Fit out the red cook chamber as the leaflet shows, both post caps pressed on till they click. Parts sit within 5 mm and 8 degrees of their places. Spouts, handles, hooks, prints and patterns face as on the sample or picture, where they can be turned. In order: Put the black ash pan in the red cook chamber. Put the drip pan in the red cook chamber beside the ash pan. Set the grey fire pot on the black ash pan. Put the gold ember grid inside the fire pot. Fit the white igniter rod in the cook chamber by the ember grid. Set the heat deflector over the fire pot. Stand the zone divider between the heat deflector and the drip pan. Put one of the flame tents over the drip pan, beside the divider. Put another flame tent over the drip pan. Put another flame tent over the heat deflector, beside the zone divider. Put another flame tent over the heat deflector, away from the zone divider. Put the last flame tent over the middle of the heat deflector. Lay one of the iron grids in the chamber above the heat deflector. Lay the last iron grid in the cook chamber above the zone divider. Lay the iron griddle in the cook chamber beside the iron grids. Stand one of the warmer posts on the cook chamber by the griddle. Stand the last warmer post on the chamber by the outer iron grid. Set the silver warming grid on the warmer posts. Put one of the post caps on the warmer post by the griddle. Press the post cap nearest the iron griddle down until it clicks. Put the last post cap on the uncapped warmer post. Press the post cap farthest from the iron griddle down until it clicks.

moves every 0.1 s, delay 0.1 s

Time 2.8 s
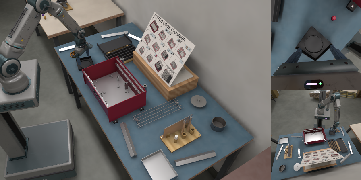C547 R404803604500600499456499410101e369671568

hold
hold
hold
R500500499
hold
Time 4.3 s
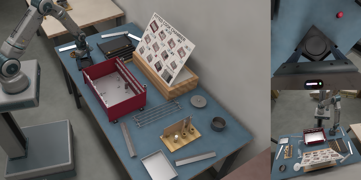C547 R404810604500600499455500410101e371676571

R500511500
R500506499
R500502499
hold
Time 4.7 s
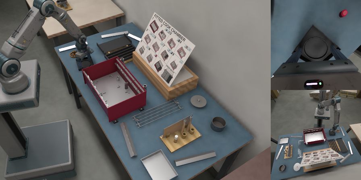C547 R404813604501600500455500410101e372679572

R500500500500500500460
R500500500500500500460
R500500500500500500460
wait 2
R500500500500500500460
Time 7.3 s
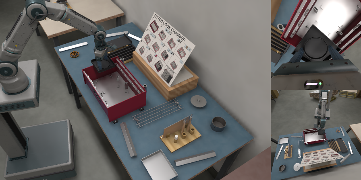C547 R448773550500600500474500404087e382660530

R506552493
R502554497
R500552500
R499542501
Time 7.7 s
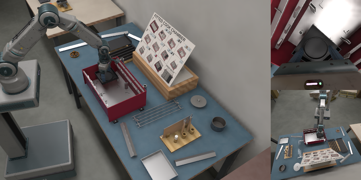C547 R450796548500600500474500403087e393672532

R499530500
R499516500
hold
hold
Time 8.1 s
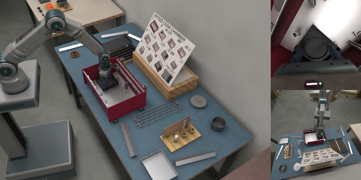C547 R450804549500600500474500403087e396677534

hold
hold
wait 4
R501502500
R501506500
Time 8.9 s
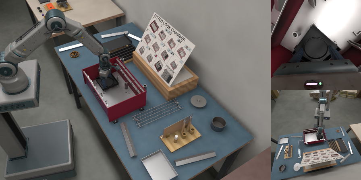C547 R450804549500600500474500403087e396678534

R501508500
R501507500
R500507499
R499507499
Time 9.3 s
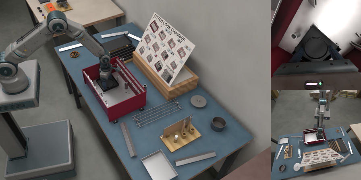C547 R450808549501600501474501403087e398680534

R499506499
R499505499498500501500
hold
hold
R499498499
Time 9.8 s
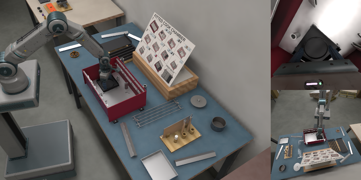C547 R451808549502600502474502403087e398680533

R499492499
R500491500
hold
hold
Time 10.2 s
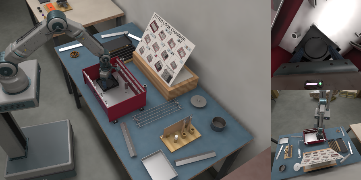C547 R450806549500600499474499403087e397679534

hold
R499502500501500501500
R500506499501500502500
R500508499
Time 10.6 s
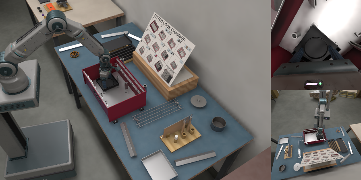C547 R450807548499600500474500403087e398680533

R500508500500500501500
hold
hold
hold
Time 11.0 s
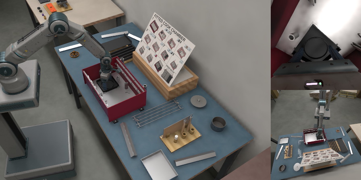C547 R450810548498600500474499403087e399682534

hold
R500500500500500500510
R500500500500500500509
hold
hold
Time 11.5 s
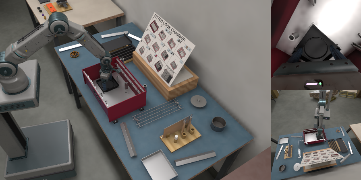C547 R450810548498600500474499403096e399682534

R500494500
R500484500
R499472500
R499461500
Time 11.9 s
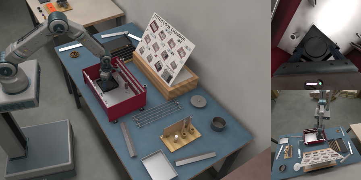C547 R450805548498600500474499403096e397678533

R500454500
R500451501
R500451501
R499452500
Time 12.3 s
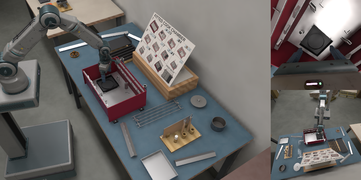C547 R450786549498600500474500403096e388666531

R500458500
R500468500
R500481500
R500492500
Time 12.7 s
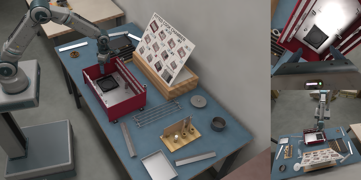C547 R450769549498600500474500403096e382660529

hold
hold
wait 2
B499500497
B496500488
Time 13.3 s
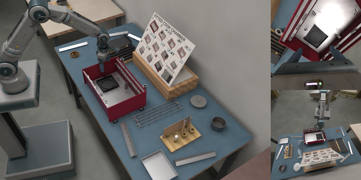C547 R450768549498600500474499403096e381660529

B491500473
B487501458
R500499498 B483501445
B480501437
